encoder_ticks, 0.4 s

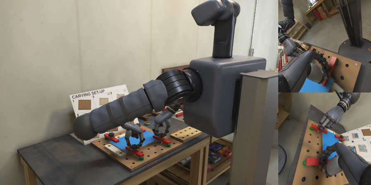R joints 44 38 -69 114 57 -57 -5, 415 -27 55, 0 0 -100, 31 95 0, 25, tips 14 26 124, 24 66 125, 6 66 125, -10 41 57, -22 41 51. L joints 47 53 -67 106 99 -71 -75, 390 173 56, 0 0 -100, 44 90 0, 25, tips 15 -27 124, 23 -67 125, 6 -67 125, -10 -42 57, -22 -41 52. Torso joints 789. Base. Camera -507 762 628, 79 -55 -26, -57 -82 0
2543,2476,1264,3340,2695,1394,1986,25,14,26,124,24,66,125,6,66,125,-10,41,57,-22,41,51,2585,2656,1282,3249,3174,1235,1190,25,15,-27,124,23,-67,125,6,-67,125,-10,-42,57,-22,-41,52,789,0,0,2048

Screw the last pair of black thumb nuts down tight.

2381,2377,1336,3445,2211,1129,2567,10,19,43,119,22,56,122,6,58,122,-10,42,56,-21,41,52,2677,2505,1208,3137,3163,934,810,10,16,-45,119,22,-59,123,6,-60,122,-10,-43,56,-21,-41,51,790,0,0,2048
